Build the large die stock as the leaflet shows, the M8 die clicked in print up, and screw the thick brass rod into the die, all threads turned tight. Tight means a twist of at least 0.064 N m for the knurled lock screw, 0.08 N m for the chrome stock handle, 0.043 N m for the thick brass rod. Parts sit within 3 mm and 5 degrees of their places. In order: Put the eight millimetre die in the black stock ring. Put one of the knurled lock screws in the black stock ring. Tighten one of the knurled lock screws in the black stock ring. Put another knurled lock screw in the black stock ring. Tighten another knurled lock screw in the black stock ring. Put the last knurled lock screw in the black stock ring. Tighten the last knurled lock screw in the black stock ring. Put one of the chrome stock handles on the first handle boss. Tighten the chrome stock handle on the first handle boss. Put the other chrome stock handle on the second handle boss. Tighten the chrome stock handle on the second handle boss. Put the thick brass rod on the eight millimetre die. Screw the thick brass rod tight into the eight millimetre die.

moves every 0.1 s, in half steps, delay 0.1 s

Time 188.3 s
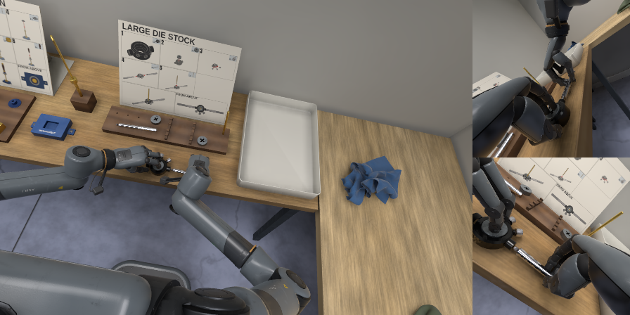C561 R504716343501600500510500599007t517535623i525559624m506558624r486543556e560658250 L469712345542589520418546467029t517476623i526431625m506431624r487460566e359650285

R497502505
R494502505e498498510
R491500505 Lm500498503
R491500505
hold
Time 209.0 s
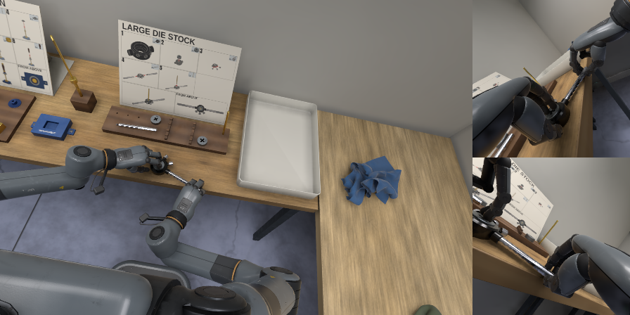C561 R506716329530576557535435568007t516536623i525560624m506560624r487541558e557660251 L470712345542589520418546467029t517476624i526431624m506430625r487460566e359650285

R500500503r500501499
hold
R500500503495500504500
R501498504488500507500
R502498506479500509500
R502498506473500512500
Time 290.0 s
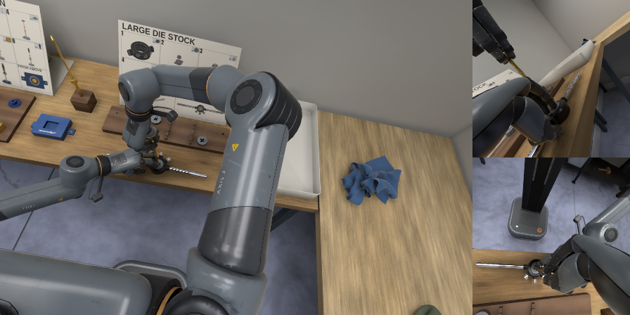C561 R472676349534588534439548437000t517539623i524553624m506553624r487542557e527575309 L466712345545585527425553460030t517476623i526430625m506430624r487460567e361659270

R495502507501610502500
R496502508501606502500
R496502508500588500500 Lm500507500
R498502507500564500500i500497499r500501499
R499500506501534502500t501505498i500500499m500500499r500500502
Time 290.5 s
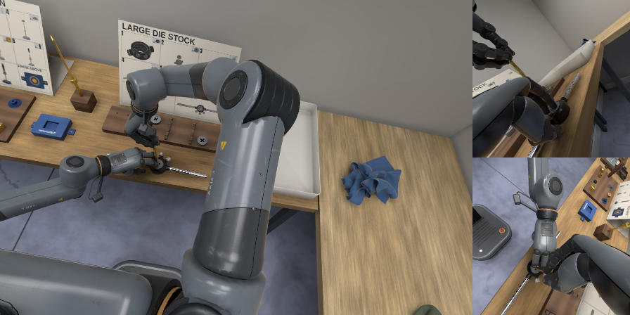C561 R472676349547588491414548517000t517539623i524553624m506553624r487542557e523568307 L466712345545585527425553459030t517476623i526430625m506430624r487460567e361659270

Rt500498499i500505500m500505500r500499505
Rt500493500i501508501m500508501r500496508
Rt500492501i501508501m500508501r500498507
Rt500492501i501507501m500507501r500500505
Rt500497500i500502500m500503500r500501503
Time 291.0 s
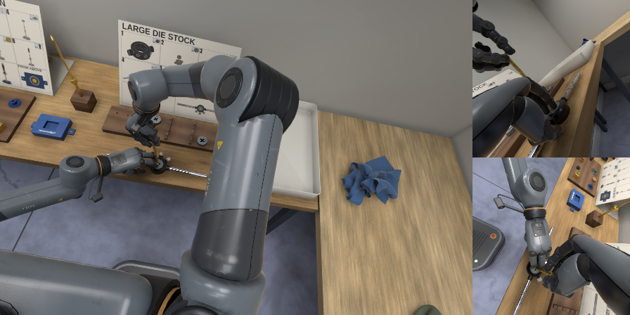C561 R472676349545588485417547530010t517534623i525561625m506561624r487539564e522567307 L466712345545585527425553459030t517476623i526430625m506430624r487460567e361659270

Rt500499500m500501500
Rm500499500
hold
hold
R501502502498476501500
R502502499498448501500
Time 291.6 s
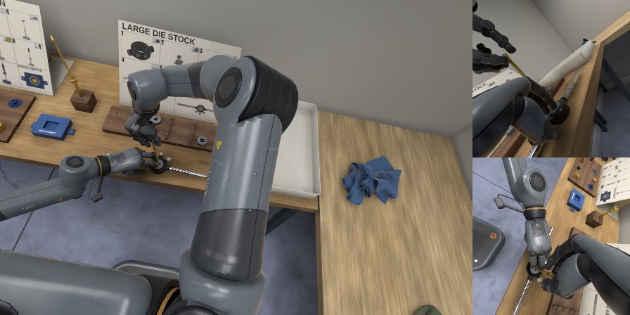C561 R472676349545588486416547528016t517531624i525563625m506563625r487540567e522567307 L466712345545585527425553459030t517476623i526430625m506429625r487460567e361659270

R502502496499422498500
R502502496499400498500
R503502497500390500500
R507502499500390500500
R509502498499390498500 Lm500508499
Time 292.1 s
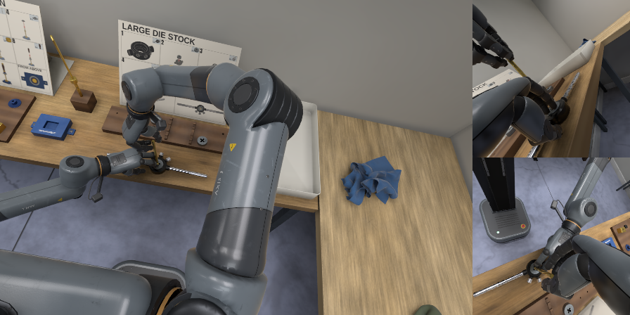C561 R472676349540588525425548454016t517531624i525563625m506563625r487540567e527573308 L466712345545585527425553459030t517476623i526430625m506430625r487460567e361659270

R508502501497388500500e508510501
R508502501498388501500
R508502504500390500500
R508502506500390500500
R508504506499390498500
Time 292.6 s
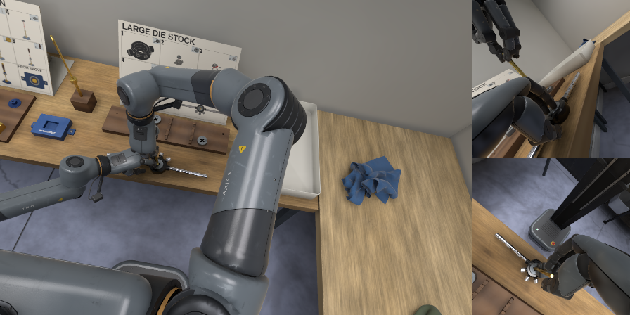C561 R473676349498588547504547412016t517531624i525563625m506563625r487540567e530577309 L466712345545585527425553459030t517476623i526430625m506430624r487460567e361659270

R506502508499390498500e506498498
R505502509500388500500e507494496
R503502510500388500500e512496495
R503502510500390500500e510500497
R502502512500390500500
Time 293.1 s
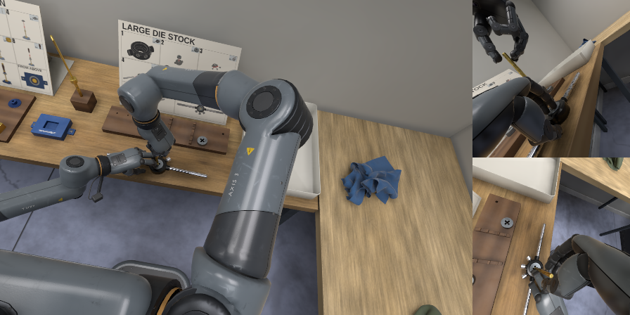C561 R473676349458588521579547461016t517531624i525563625m506563625r487540567e533577308 L466712345545585527425553459030t517476623i526430625m506430624r487460567e361659270

R499502511500388500500 Lm500508500
R496502511500388500500
R496502511500390500500
R495502509500390500500e513506497
R495502507500390500500e507506499
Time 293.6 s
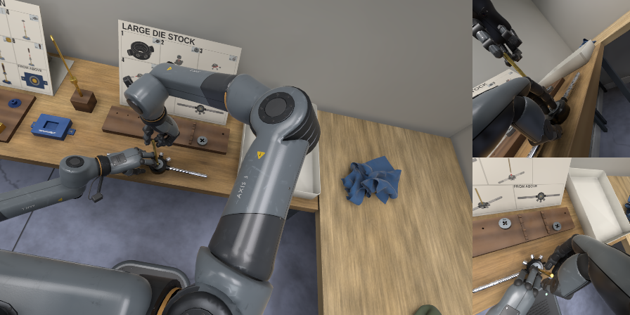C561 R472676350462588473572547551016t517531624i525563625m506563625r487540567e537579307 L466712345545585527425553459030t517476623i526430625m506430625r487460567e361659270

R494502505500390500500
R493502504500390500500
R493502504500388500500 Lm500508499
R494502502498392501500t500503500i500497500m500497500
R496502501498412501500t500505500i500495500m500495500
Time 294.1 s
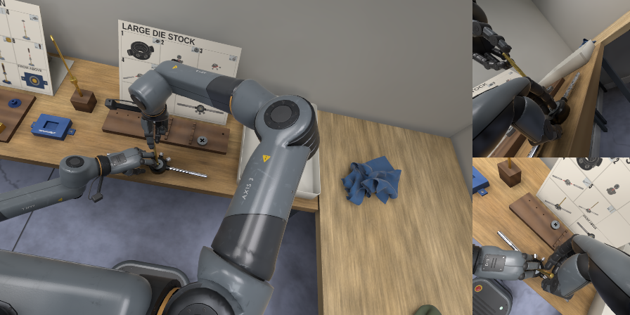C561 R471676350505588454491547588015t517531624i525563625m506563625r487540567e540583307 L466712345545585527425553459030t517476623i526430625m506430625r487460567e361659270

R497502500500436500500t500505500m500495500
R498502501500468500500t500505500i500495500m500495500
R500502503500494500500t500505500i500495500m500495500
R504502505500522500500t500503500i500495500m500495500
R505502506500550500500t500502500i500497500m500499500e496482498
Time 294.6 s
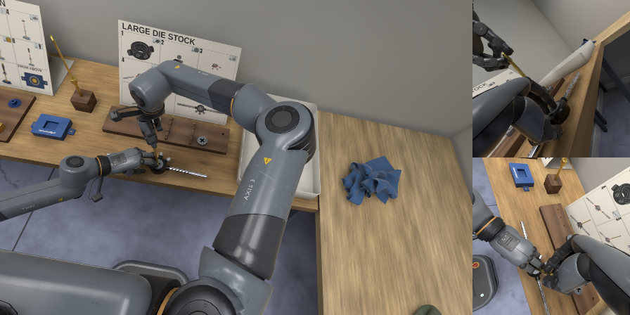C561 R471676349522588458461547579003t517536624i524556625m506556625r487540567e540587308 L466712345545585527425553459030t517476623i526430625m506430625r487460567e361659270

R507502505498578501500t501505498i500498499m500498498r500500499e493474498 Lm500507499
R508502504498600501500t501509497i500497498m500497498r500500497
R508502504500610500500t501509497m500496498
R508502504500612500500t501509497i500497498m500496498r500500497
R508502501499612498500t501510497i500496499m500496498r500500497
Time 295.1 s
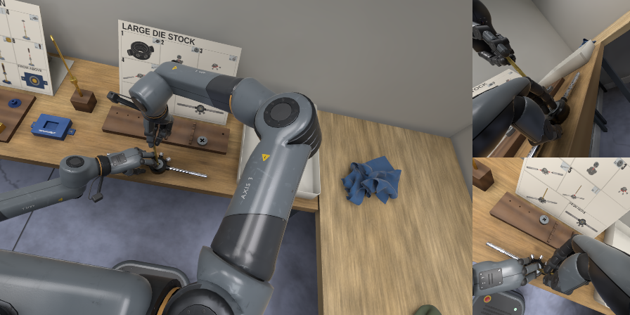C561 R472676350482588457533547582000t517538623i524554624m506555624r487540564e539582307 L466712345545585527425553459030t517476623i526430625m506430624r487460567e361659270

R508502501499612498500r500500497
R507500499500610500500r500500497e481484502 Lm500508500
R507502496500610500500r500500497
R506502495499612498500
R505502496499612498500r500501497
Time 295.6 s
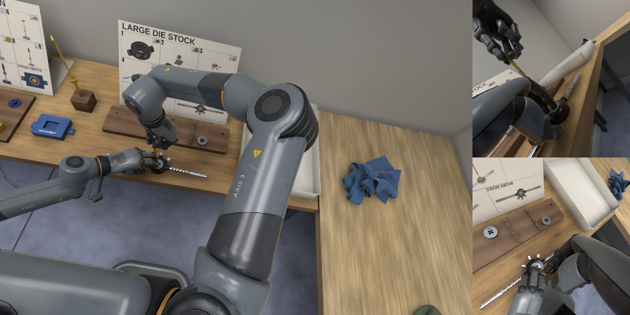C561 R472676350453588495588547510000t517539623i524554625m506554624r487540560e536578307 L466712345545585527425553459030t517476623i526430625m506429625r487460567e361659270

R503502495500610500500
R501502494498610501500e487496503
R499502496498612501500r500501499
R498502494500612500500
R496502495500612500500
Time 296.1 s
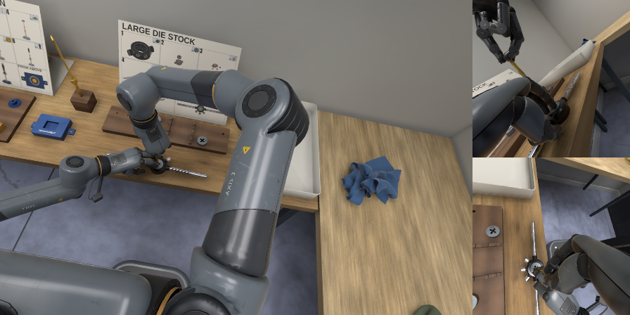C561 R472676350473588539551547428000t516539623i524554624m506554624r487542557e531577308 L466712345545585527425553460030t517476623i526430625m506430625r487460567e361659270

R495502497498612501500
R493502498500610503500e490494500
R493502501501610502500
R491500502500610500500
R493500504498610501500
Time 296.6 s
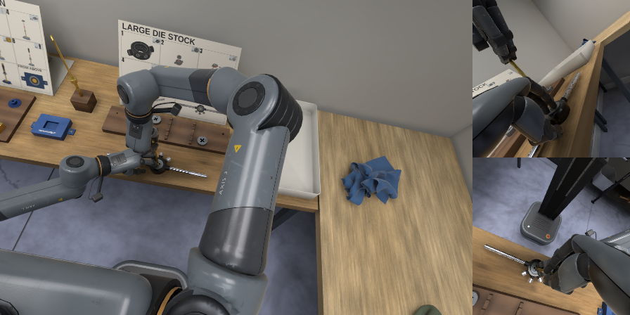C561 R472676349522588543462548421000t516539623i524554624m506554624r487542557e528576309 L466712345545585527425553460030t517476623i526430625m506430625r487460567e361659270

R494502505501612502500
R494502508501612502500
R494502508501610502500
R495502509501606502500
R498502510501588502500
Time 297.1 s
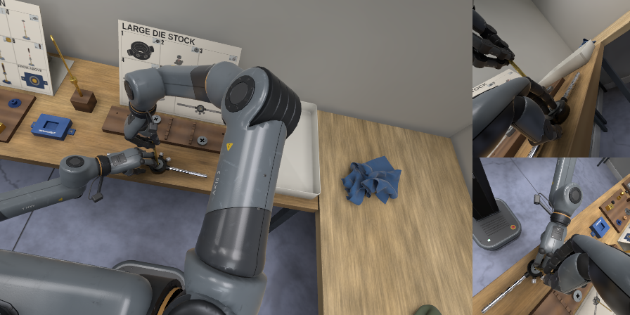C561 R472676349548588503412548495000t516539623i524554624m506554624r487542557e525572308 L466712345545585527425553459030t517476623i526430625m506430624r487460567e361659270

R499502508501562502500r500501500
R499502506500532500500t501505498i500500499m500500499r500500502
R498500504500510500500t501498500i500505500m500505501r500499505
Rt500493500i501508500m500508501r500496508
Rt500492500i501508500m500508501r500498507
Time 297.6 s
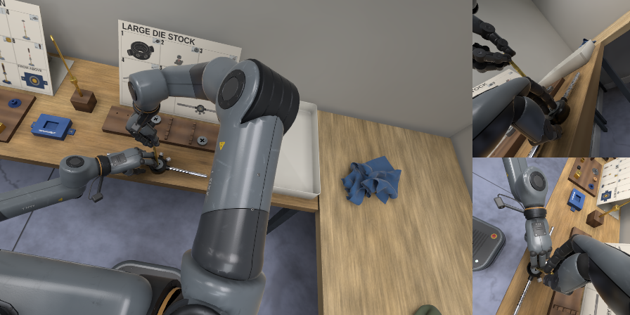C561 R472676349545588484417547530003t517537623i524556624m506556624r487541560e523568307 L466712345545585527425553459030t517476623i526430625m506430625r487460567e361659270

R500502503t500493500i501506501m500506501r500500505
Rt500497500i500502500m500502500r500501503
hold
Rt500501500i500499500
Lm500508499
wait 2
